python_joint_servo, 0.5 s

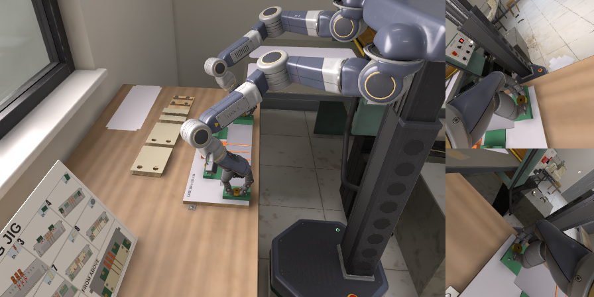R joints 31 78 -109 68 101 -102 -155, 420 -228 867, 0 -1 -100, -97 -23 1, 17, tips 15 31 124, 24 62 125, 6 64 125, -10 40 61, -21 40 55. L joints -30 76 106 67 -99 -104 155, 419 232 866, 0 0 -100, 97 25 0, 16, tips 16 -31 124, 24 -60 125, 6 -63 125, -10 -40 61, -21 -40 55. Torso joints 619. Base. Camera 397 978 1578, 7 -80 -60, -100 -9 1
right.servo_j([0.546, 1.368, -1.903, 1.192, 1.768, -1.781, -2.705])
right.gripper.move(0.017)
right.move_thumb(0.015, 0.031, 0.124)
right.move_index(0.024, 0.062, 0.125)
right.move_middle(0.006, 0.064, 0.125)
right.move_ring(-0.010, 0.040, 0.061)
right.move_little(-0.021, 0.040, 0.055)
left.servo_j([-0.520, 1.333, 1.846, 1.164, -1.722, -1.811, 2.709])
left.gripper.move(0.016)
left.move_thumb(0.016, -0.031, 0.124)
left.move_index(0.024, -0.060, 0.125)
left.move_middle(0.006, -0.063, 0.125)
left.move_ring(-0.010, -0.040, 0.061)
left.move_little(-0.021, -0.040, 0.055)
torso.move(0.619)
base.move(0.000, 0.000, 0.000)

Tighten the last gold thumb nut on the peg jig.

right.servo_j([0.842, 1.289, -1.798, 1.227, 1.973, -1.532, -2.022])
right.gripper.move(0.001)
right.move_thumb(0.017, 0.050, 0.117)
right.move_index(0.022, 0.052, 0.122)
right.move_middle(0.005, 0.054, 0.121)
right.move_ring(-0.010, 0.041, 0.057)
right.move_little(-0.021, 0.041, 0.052)
left.servo_j([-0.877, 1.233, 1.761, 1.340, -1.880, -1.539, 1.962])
left.gripper.move(0.001)
left.move_thumb(0.017, -0.057, 0.114)
left.move_index(0.022, -0.046, 0.120)
left.move_middle(0.006, -0.050, 0.120)
left.move_ring(-0.010, -0.041, 0.057)
left.move_little(-0.021, -0.041, 0.051)
torso.move(0.620)
